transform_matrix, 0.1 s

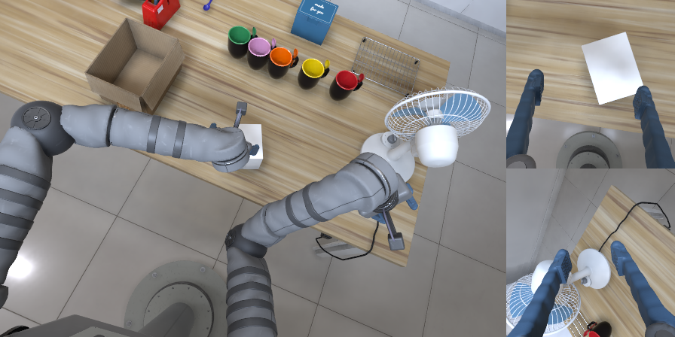R 496 -452 353, 15 -64 -75, -54 58 -61, 56. L 617 -38 189, 49 4 -87, -13 -98 -12, 124. Camera 259 -95 1000, 34 -2 -94, 27 -96 12
right matrix: -0.830 -0.537 0.152 0.496 -0.496 0.585 -0.642 -0.452 0.255 -0.608 -0.752 0.353; gripper: 0.056
left matrix: 0.864 -0.130 0.487 0.617 -0.170 -0.985 0.039 -0.038 0.474 -0.117 -0.873 0.189; gripper: 0.124

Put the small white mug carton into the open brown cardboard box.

right matrix: -0.830 -0.536 0.154 0.496 -0.497 0.585 -0.641 -0.452 0.254 -0.608 -0.752 0.353
left matrix: 0.865 0.097 0.492 0.638 0.054 -0.993 0.101 -0.057 0.498 -0.061 -0.865 0.175
